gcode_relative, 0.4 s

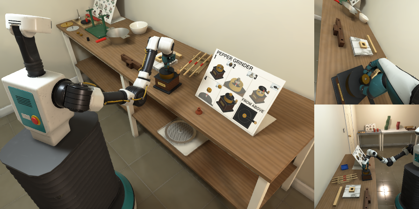R 658 -295 147, 0 0 -100, 94 34 0, 34, tips 15 22 124, 24 71 126, 6 72 125, -10 40 66, -22 39 60. Base. Camera -466 -822 909, 67 37 -65, 43 -90 -7

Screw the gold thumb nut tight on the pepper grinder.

G91 G1 X0.8 Y0.2 Z-0.2 A0.1 B0.1 C15.7 S34.8
